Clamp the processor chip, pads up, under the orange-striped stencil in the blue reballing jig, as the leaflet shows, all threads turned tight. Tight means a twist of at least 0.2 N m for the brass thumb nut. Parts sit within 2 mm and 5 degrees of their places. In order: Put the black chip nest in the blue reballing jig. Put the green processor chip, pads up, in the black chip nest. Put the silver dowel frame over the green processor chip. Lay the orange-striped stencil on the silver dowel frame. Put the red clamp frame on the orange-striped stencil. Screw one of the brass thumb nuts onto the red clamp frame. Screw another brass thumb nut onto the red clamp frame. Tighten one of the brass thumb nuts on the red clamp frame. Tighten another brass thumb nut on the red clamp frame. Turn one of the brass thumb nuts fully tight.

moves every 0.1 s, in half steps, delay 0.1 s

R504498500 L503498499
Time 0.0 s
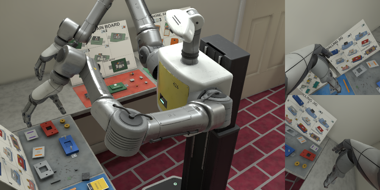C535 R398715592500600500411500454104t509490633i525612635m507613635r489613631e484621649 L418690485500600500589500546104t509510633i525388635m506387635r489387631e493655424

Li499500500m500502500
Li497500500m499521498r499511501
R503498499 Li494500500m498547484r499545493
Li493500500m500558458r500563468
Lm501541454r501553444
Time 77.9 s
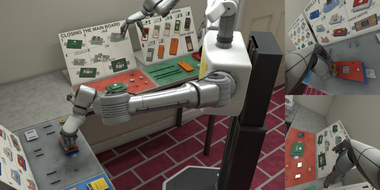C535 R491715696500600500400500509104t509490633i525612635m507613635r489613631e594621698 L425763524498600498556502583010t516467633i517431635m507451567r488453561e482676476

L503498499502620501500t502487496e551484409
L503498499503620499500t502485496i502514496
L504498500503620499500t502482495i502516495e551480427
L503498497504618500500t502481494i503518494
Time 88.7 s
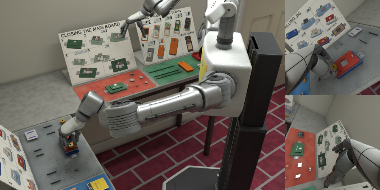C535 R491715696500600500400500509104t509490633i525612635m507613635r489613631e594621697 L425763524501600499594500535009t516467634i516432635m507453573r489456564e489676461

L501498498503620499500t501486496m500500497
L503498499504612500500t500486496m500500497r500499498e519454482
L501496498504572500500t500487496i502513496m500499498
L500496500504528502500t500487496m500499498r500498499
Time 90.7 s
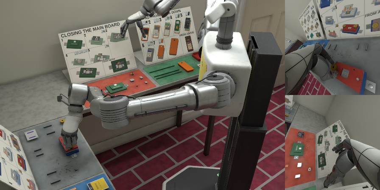C535 R491715696500600500400500509104t509490633i525612635m507613635r489613631e594621697 L425763524500600500529500596013t515470634i516430635m507453580r489456571e482682477

L503496497500618500500t503474491i504523491m500500496e537474416
L502498496502620501500t502475491r500500497
L501496498502618501500t502476492m500500497r500500497e550480411
Re496504498 L503496499502618501500t502476492m500500497r500500497
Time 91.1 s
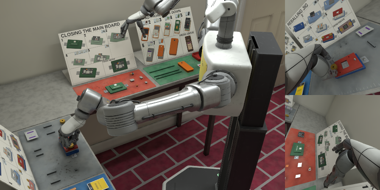C535 R491715696500600500400500509104t509490633i525612635m507613635r489613631e594621698 L425763524501600499585500553009t516467634i518432634m507453577r489456568e487678465

L503496499504620502500t502477492i502521492m500500497r500500497e548478434
L503498497504618502500t502478492i502519493m500500497r500499497
L502496496504602500500t501484495i502514496r500500498
L501496498504526500500t500495499i501505499m500500501r500500501
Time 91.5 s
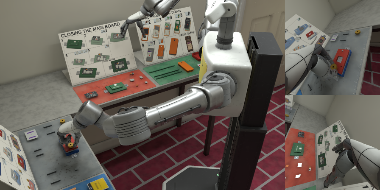C535 R491715695500600500400500509104t509490633i525612635m507613635r489613631e594621698 L425763524500600498596499473008t516467634i516431634m507453573r489456564e496674452

L501496498502440501500t500501500i501500500e489526510
L501498498502392501500t500501500r500500502
L500498500501382503500t500501500i501500500e458526553
L500500500499382502500
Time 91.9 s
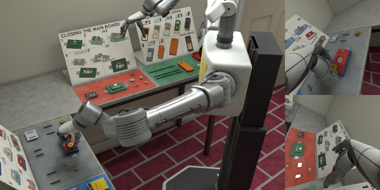C535 R491715695500600500400500509104t509490633i525612635m507613635r489613631e594621698 L425762524501600500600499492011t515469634i518429635m507453574r489456565e495676452

L500498500497380501500e445518587
L501498498498380499500
L503498499496380498500t500500501i498499500m500500506r500501506e452520599
L503498499496382498500t500499500i498502500
